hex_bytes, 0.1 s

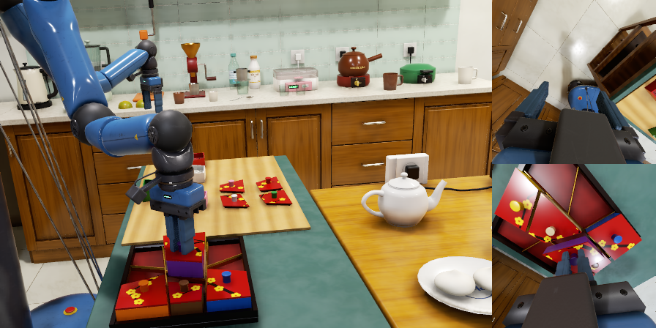R -143 426 845, 0 100 0, 85 0 -53, 16. L -385 363 1917, 0 100 0, 57 0 -82, 94. Base. Camera 531, -2 31 95, 100 5 0

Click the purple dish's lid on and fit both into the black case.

800801874800800800FFF800800800800800800000800800800
